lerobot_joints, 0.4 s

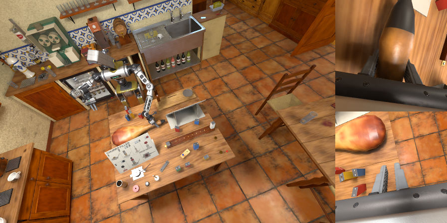R joints 70 63 -44 128 -104 98 48, 428 -248 334, 49 8 -87, 14 -99 -1, 16. L joints 73 30 -102 58 -127 66 149, 602 328 31, 30 42 -86, 91 15 40, 47. Torso joints 484. Base. Camera 1372 512 1421, -55 -2 -83, 17 98 -14
{"right_j1.pos": 69.9, "right_j2.pos": 63.4, "right_j3.pos": -44.5, "right_j4.pos": 127.6, "right_j5.pos": -104.1, "right_j6.pos": 97.5, "right_j7.pos": 47.7, "right_grip.pos": 14, "left_j1.pos": 72.6, "left_j2.pos": 30.0, "left_j3.pos": -101.9, "left_j4.pos": 58.1, "left_j5.pos": -127.0, "left_j6.pos": 65.6, "left_j7.pos": 149.0, "left_grip.pos": 42, "t1.pos": 484.4, "forward.pos": 0.0, "left.pos": 0.0, "turn_left.pos": 0.0}

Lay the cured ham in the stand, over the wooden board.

{"right_j1.pos": 69.7, "right_j2.pos": 63.7, "right_j3.pos": -44.4, "right_j4.pos": 127.8, "right_j5.pos": -104.0, "right_j6.pos": 97.3, "right_j7.pos": 47.7, "right_grip.pos": 14, "left_j1.pos": 80.4, "left_j2.pos": 30.8, "left_j3.pos": -102.8, "left_j4.pos": 66.2, "left_j5.pos": -126.4, "left_j6.pos": 77.3, "left_j7.pos": 148.5, "left_grip.pos": 33, "t1.pos": 485.0, "forward.pos": 0.0, "left.pos": 0.0, "turn_left.pos": 0.0}
